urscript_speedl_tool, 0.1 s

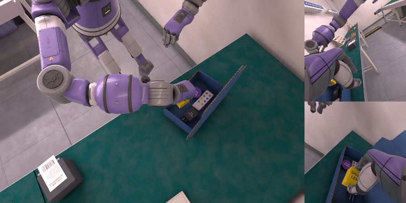R 41 705 301, -1 100 -1, 84 1 54, 27, tips 15 17 124, 16 73 125, 6 44 63, -10 43 56. L 5 651 527, -18 97 -18, 69 26 68, 10, tips 15 -29 124, 15 -65 125, 7 -43 74, -10 -40 66. Base. Camera 830, -10 92 38, 99 10 0

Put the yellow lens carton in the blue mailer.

speedl(in_tool([0.002, 0.017, 0.004, 0.00, 0.00, 0.00]), a=5) # right
rq_move(223) # right
set_thumb([0.000, 0.000, 0.000]) # right
set_index([0.000, 0.000, 0.000]) # right
set_middle([0.000, 0.000, 0.000]) # right
set_ring([0.000, 0.000, 0.000]) # right
speedl(in_tool([0.000, 0.000, 0.000, 0.00, 0.00, 0.00]), a=5) # left
rq_move(228) # left
set_thumb([0.000, 0.000, 0.000]) # left
set_index([0.000, 0.000, 0.000]) # left
set_middle([0.000, 0.000, 0.000]) # left
set_ring([0.000, 0.000, 0.000]) # left
set_base([0.000, 0.000, 0.00])
